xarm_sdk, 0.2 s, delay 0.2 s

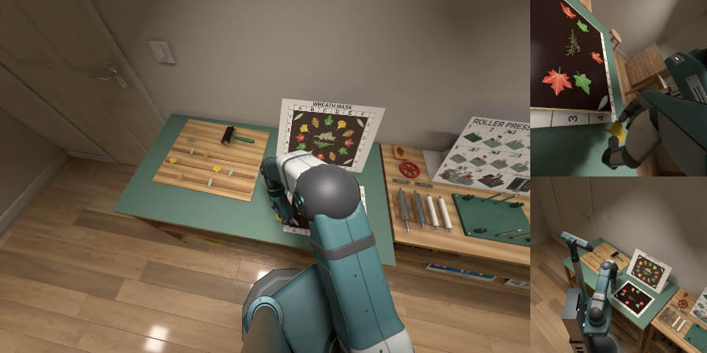R 155 400 37, -22 -2 -98, 5 -100 0, 19, tips 17 22 107, 17 68 108, 6 43 70. Base. Head 58 60. Camera -24 230 788, 26 42 -87, 85 -53 0
arm.set_servo_cartesian([155.5, 400.3, 36.6, 179.7, 12.5, 2.8])
arm.set_gripper_position(164)
arm.move_thumb(17.0, 22.3, 106.8)
arm.move_index(17.0, 68.2, 108.0)
arm.move_middle(6.3, 43.5, 70.4)
base.move(0.0, 0.0, 0.0)
head.move(58.0, 60.0)

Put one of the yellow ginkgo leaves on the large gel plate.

arm.set_servo_cartesian([155.8, 399.1, 37.4, 179.7, 12.4, 2.8])
arm.set_gripper_position(155)
arm.move_thumb(16.4, 22.3, 105.8)
arm.move_index(17.1, 66.3, 107.4)
arm.move_middle(6.3, 43.4, 71.0)
base.move(-11.0, 1.2, -12.1)
head.move(57.9, 60.0)
